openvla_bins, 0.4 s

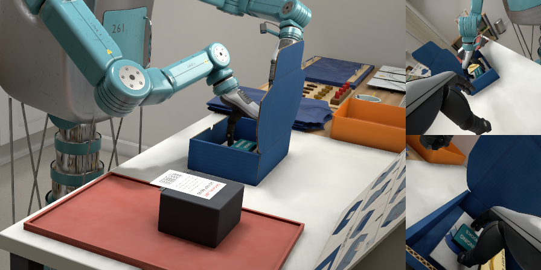R 105 23 1355, -8 94 33, 91 21 -37, 63, tips 15 8 124, 21 86 125, 4 86 125. L 197 -124 1505, -9 94 32, 25 -29 92, 75, tips 15 -2 124, 21 -91 125, 4 -92 125. Base. Camera 1281, 9 -94 -32

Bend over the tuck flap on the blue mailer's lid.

130 105 120 128 128 128 154 128 125 128 128 130 128 128 128 128 128 128 128 128 128 128 199 128 128 128 128 128 128 128 128 128 128 128 128
